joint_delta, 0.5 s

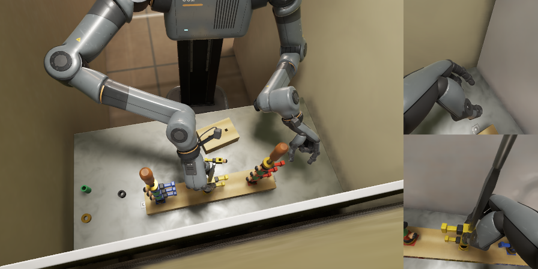R joints 59 56 -73 114 38 -57 102, 594 -41 185, -1 41 -91, 98 -17 -9, 5, tips 17 30 123, 25 59 125, 6 45 64, -14 43 56. L joints 1 30 -25 121 -18 -91 132, 543 279 167, 66 -16 -73, -9 -99 14, 29, tips 17 -15 123, 26 -78 125, 6 -43 75, -13 -40 66. Torso joints 615. Camera 770 -117 949, -40 8 -91, 10 99 4

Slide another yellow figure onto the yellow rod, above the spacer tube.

R487492495489479509505495t503515495i499484494m500499501r500500500 Lt500500500i500500500m500500500r500500500
